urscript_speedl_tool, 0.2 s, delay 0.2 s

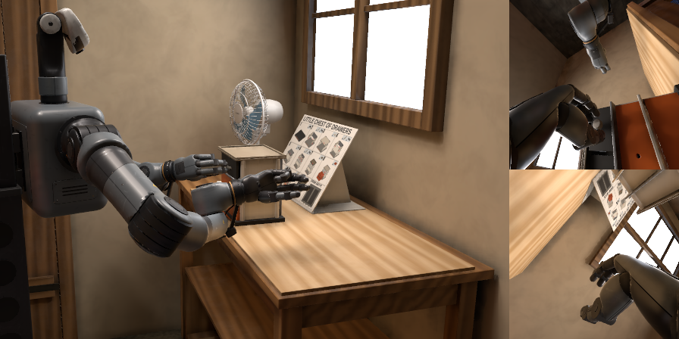R 110 327 1294, 91 -12 -40, 38 -15 91, 50, tips 17 14 124, 27 80 125, 6 80 125, -13 40 67. L -94 342 1581, 94 1 34, -32 43 85, 25, tips 17 -26 124, 25 -67 125, 6 -67 124, -13 -40 67. Base. Camera 1262, 0 21 98, 100 -1 0

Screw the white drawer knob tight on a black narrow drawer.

speedl(in_tool([0.000, 0.000, 0.000, 0.00, 0.00, 0.00]), a=5) # right
rq_move(122) # right
set_thumb([0.000, 0.000, 0.000]) # right
set_index([0.000, 0.000, 0.000]) # right
set_middle([0.000, 0.000, 0.000]) # right
set_ring([0.000, 0.000, 0.000]) # right
speedl(in_tool([-0.002, -0.005, 0.001, 0.00, 0.01, -1.98]), a=5) # left
rq_move(188) # left
set_thumb([0.000, 0.000, 0.000]) # left
set_index([0.000, 0.000, 0.000]) # left
set_middle([0.000, 0.000, 0.000]) # left
set_ring([0.000, 0.000, 0.000]) # left
set_base([0.000, 0.000, 0.00])
